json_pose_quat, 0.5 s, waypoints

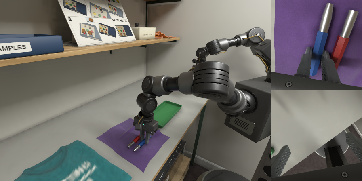R 449 87 156, 0 0 -100, 0 -100 0, 110. L 196 673 15, 0 0 -100, 90 44 0, 19. Camera -308 971 527, 83 -40 -39, -43 -90 1
{"right": {"position": [0.449, 0.087, 0.156], "rotation": [0.000, 1.000, 0.000, 0.000], "gripper": 0.110}, "left": {"position": [0.196, 0.673, 0.015], "rotation": [0.000, -0.530, -0.848, -0.002], "gripper": 0.019}}

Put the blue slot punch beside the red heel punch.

{"right": {"rotation": [0.000, 1.000, -0.001, 0.000]}, "left": {"rotation": [0.001, -0.530, -0.848, -0.001], "gripper": 0.034}}
